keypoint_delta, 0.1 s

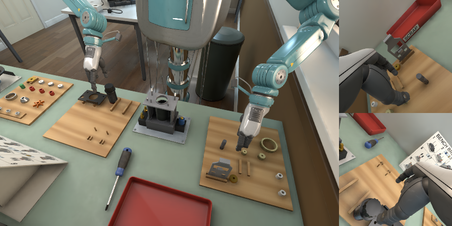R -280 423 553, 0 100 0, -19 0 -98, 57, tips 15 -2 124, 15 96 125, 6 44 74. L 236 475 307, 0 100 0, 34 0 94, 30, tips 15 -15 125, 15 -76 125, 6 -43 74. Base. Camera 567, 0 74 67, 100 -1 0

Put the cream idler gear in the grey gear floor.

R500500500t501500501i500500500m500500500 L535523495497500490508500510t500491500i500505500m500500501
